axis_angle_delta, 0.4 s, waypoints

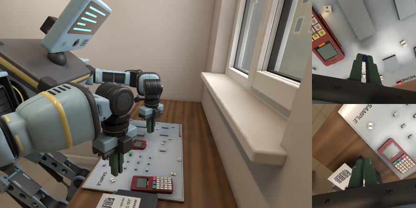R 478 -289 114, 0 0 -100, 52 86 0, 6. L 527 64 57, 0 0 -100, 66 75 0, 9. Base. Camera 613 -682 460, -8 94 -34, 99 10 4

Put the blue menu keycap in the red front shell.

right position: 0.0 0.0 0.0; gripper: 0.8
left position: -7.6 -6.4 0.3; rotation: 0.00 0.00 -1.00 44.3; gripper: 0.7
base: 0.0 0.0 0.0
